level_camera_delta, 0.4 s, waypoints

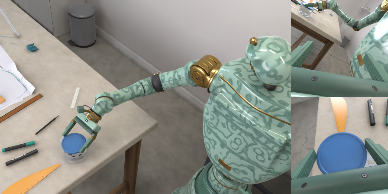R -208 1103 805, -56 57 -60, -73 1 68, 105. L 382 1009 514, -61 7 79, 72 -38 58, 110. Camera 1191, 6 71 70, 100 -9 0

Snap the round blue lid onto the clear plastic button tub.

R502504490500500500490 L500500500
